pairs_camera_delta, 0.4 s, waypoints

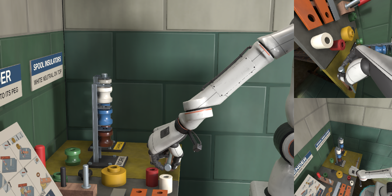R 75 246 1499, 17 70 69, -99 12 13, 9, tips 22 46 176, 22 88 178, 10 63 90, -14 59 81, -31 59 73. Base. Camera 570, 0 -98 -20

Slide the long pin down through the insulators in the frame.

position x=-2 y=-29 z=-11 rotation rx=-5.7 ry=+0.1 rz=+1.3 grip=-9 thumb thumb_x=+1 thumb_y=+18 thumb_z=-6 index index_x=+2 index_y=-17 index_z=-6 middle middle_x=+0 middle_y=+1 middle_z=-2 ring ring_x=+0 ring_y=+2 ring_z=-1 little little_x=+1 little_y=+0 little_z=+0 | base forward=+0 left=+0 turn_left=+0.0
